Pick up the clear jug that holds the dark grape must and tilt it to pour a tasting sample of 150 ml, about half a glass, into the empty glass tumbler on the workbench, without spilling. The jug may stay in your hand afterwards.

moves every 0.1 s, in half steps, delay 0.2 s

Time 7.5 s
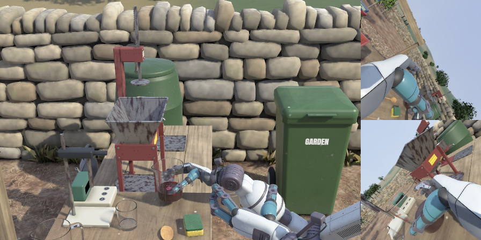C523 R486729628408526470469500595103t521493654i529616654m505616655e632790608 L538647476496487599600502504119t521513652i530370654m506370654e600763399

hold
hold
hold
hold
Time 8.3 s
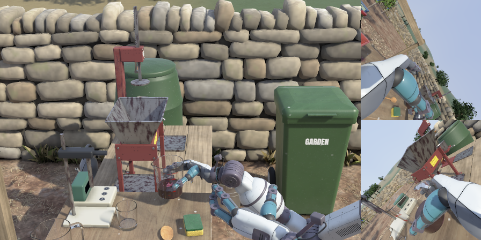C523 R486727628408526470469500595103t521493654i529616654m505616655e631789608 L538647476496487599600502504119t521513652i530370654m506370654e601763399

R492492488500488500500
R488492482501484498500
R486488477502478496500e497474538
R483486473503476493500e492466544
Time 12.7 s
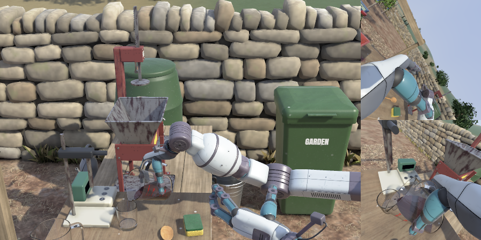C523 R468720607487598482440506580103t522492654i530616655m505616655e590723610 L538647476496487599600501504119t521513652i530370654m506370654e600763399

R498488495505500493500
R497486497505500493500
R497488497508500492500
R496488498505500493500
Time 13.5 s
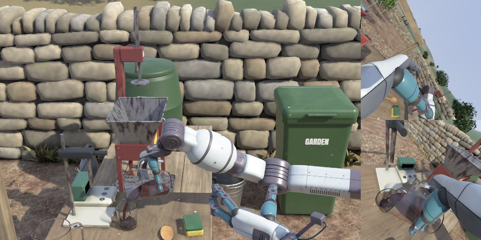C523 R467717607496599489440507580103t522492654i530616655m505616655e586713604 L538647476496487599600502504119t521513652i530370654m506370654e600763399

R499492497503500497500
hold
hold
hold
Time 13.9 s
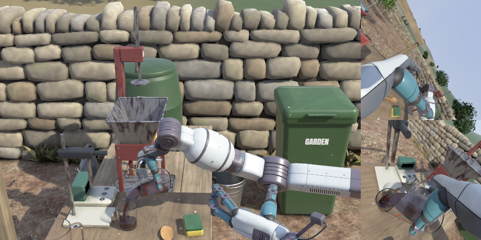C523 R466715606501600493441506580103t521492654i530616655m506616655e584710601 L538647476496487599600502504119t521513652i530370654m506370654e600763399

hold
hold
hold
hold
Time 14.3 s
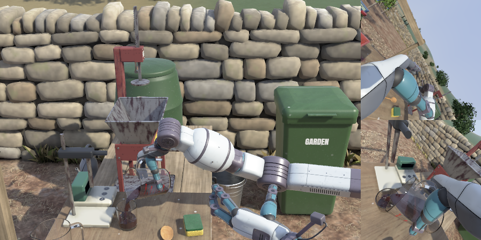C523 R466715606501600493441506580103t521492654i530616655m506616655e584710601 L538647476496487599600502504119t521513652i530370654m506370654e600763399

hold
hold
hold
R500496500501500498500
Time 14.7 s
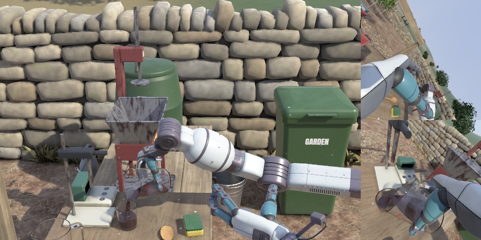C523 R466715606501600493441506580103t521492654i530616655m506616655e584710601 L538647476496487599600502504119t521513652i530370654m506370654e600763399

R498494499502500496500
R497492497502500496500
R499494497503500497500
R498494499503500497500t499532504i499470500
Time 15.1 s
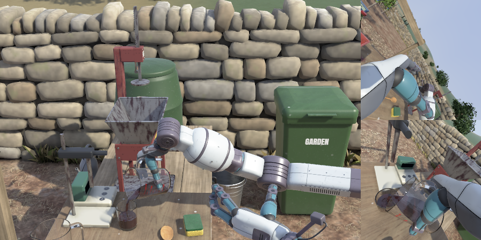C523 R466715606502600494441506580103t521492654i530616655m506616655e584709601 L538647476496487599600502504119t521513652i530370654m506370654e600763399

hold
R500496500501500498500
hold
hold
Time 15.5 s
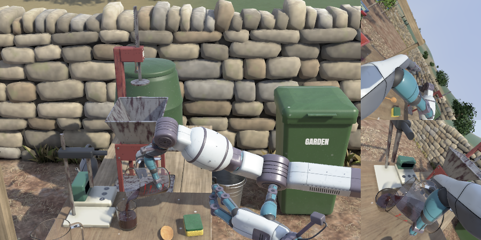C523 R465714606504600495441506580103t521492653i530616655m506616655e583706599 L538647476496487599600502504119t521513652i530370654m506370654e600763399

hold
R502500501498500504500
R506504502495500507500
R508514506490500513500e518540540
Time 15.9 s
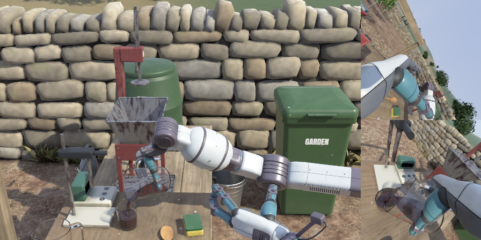C523 R466714606505600495441507580103t521492653i530616655m506616655e583706598 L538647476496487599600502504119t521513652i530370654m506370654e600763399

R511518509486500518500
R513522510483500519500
R511522509483500521500
R510524506483500521500
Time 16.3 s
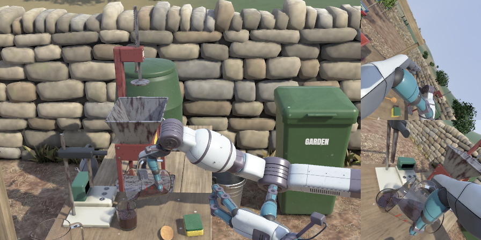C523 R467717606496599490440506580103t521492653i530616655m506616655e586714605 L538647476496487599600502504119t521513652i530370654m506370654e601763399

R510522506483500521500
R515508511483500521500
R520492515482500523500t500531504
R527474520481500525500
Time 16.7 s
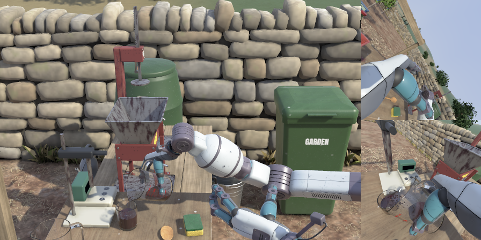C523 R468721608481596479439506579103t521492653i530616655m506616655e592727613 L538647476496487599600502504119t521513652i530370654m506370654e600763399

R530470521479500526500
R529476523478500528500
R525490519478498528500
R522496515478498528500
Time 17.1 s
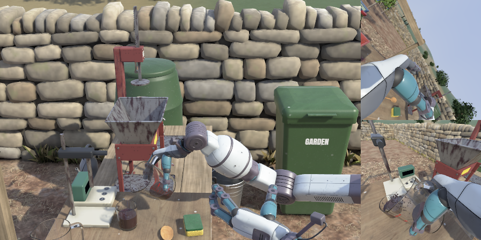C523 R472717611465588467439505579103t521492653i530616655m506616655e600737621 L538647476496487599600502504119t521513652i530370654m506370654e600763399

R519498512478500528500
R517504511478500528500e545560516
R515512511478500528500
R513520510478500528500
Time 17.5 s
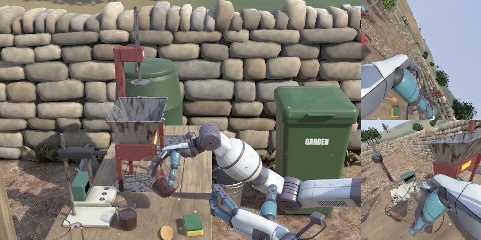C523 R476715613449573455437504578103t521492653i530616655m506616655e609750625 L538647476496487599600501504119t521513652i530370654m506370654e601763399

R510526506478500528500
R507528505480500528500
R505530504480500528500
R505528504479500526500
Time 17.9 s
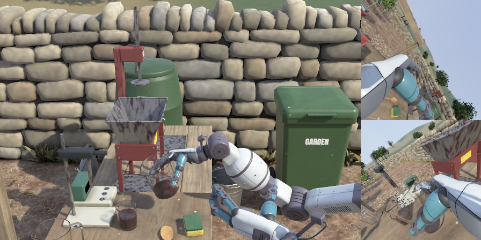C523 R478718615436554445437503577103t521492653i530616655m506616655e618763626 L538647476496487599600502504119t521513652i530370654m506370654e600763399

R504524502479500526500
R502518501485500522500
R501514498489500515500
hold
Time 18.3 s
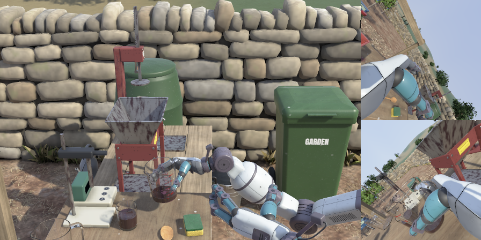C523 R479722616428533439436502577103t520492653i530616655m506616655e626776621 L538647476496487599600502504119t521513652i530370654m506370654e600763399

Rt502531504
hold
hold
hold
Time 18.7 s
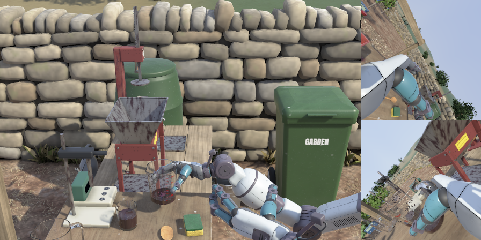C523 R479724615426525438436501577103t520492653i530615655m506615655e628780619 L538647476496487599600502504119t521513652i530370654m506370654e600763399

hold
hold
hold
hold
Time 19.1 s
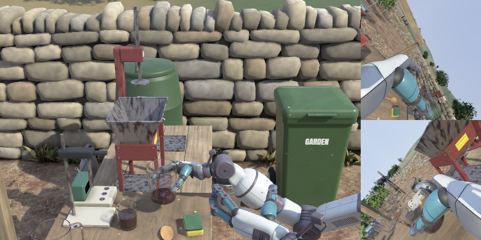C523 R479724615426525438436501577103t521492653i530615655m506615655e628780619 L538647476496487599600502504119t521513652i530370654m506370654e600763399

hold
hold
hold
hold
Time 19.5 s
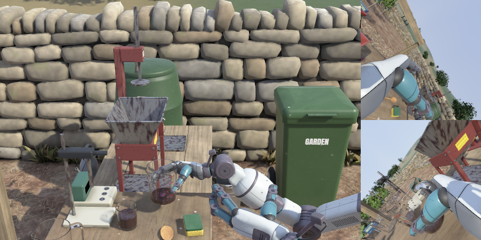C523 R479724615426525438436501577103t521492653i530615655m506615655e628780619 L538647476496487599600502504119t521513652i530370654m506370654e600763399

hold
hold
hold
hold
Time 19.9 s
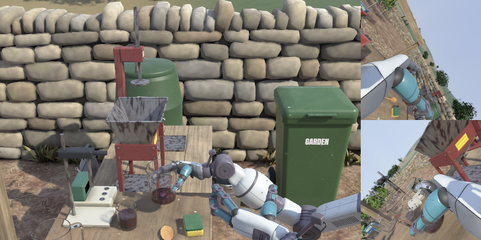C523 R479724615426525438436501577103t521492653i530615655m506615655e628780619 L538647476496487599600502504119t521513652i530370654m506370654e600763399

hold
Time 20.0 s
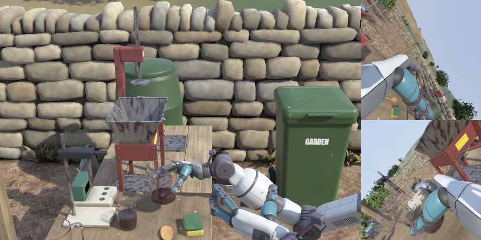C523 R479724615426525438436501577103t521492653i530615655m506615655e628780619 L538647476496487599600502504119t521513652i530370654m506370654e600763399

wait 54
Rt503532504i500470499m500485499
hold
hold
hold
hold
hold
hold
hold
Rt500532504
hold
hold
hold
hold
hold
hold
hold
hold
hold
hold
hold
hold
hold
hold
hold
hold
hold
hold
hold
hold
hold
Rt499532504
hold
hold
hold
hold
hold
hold
hold
hold
hold
hold
hold
Rt502532504i499471499
hold
hold
hold
hold
hold
hold
hold
hold
hold
hold
hold
hold
hold
hold
hold
hold
hold
hold
hold
hold
hold
hold
hold
hold
Rt500532504
done
